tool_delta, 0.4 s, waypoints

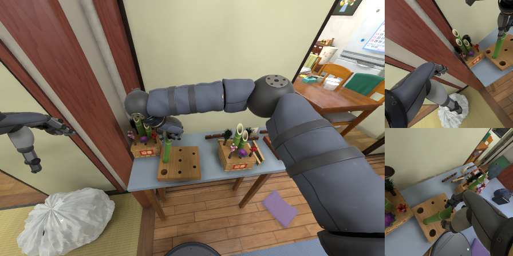R -92 382 364, -19 98 5, 83 13 55, 32, tips 15 22 125, 24 68 125, 6 69 125, -10 40 66, -21 39 59. L -359 269 216, 0 100 0, 5 0 -100, 96, tips 15 12 123, 21 -106 124, 4 -106 125, -13 -107 122, -28 -104 102. Camera 600, 1 67 74, 100 -1 0

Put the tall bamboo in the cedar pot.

R500500499500500500476t500508500i500492500m500492500r500500500l500500499 L500500500
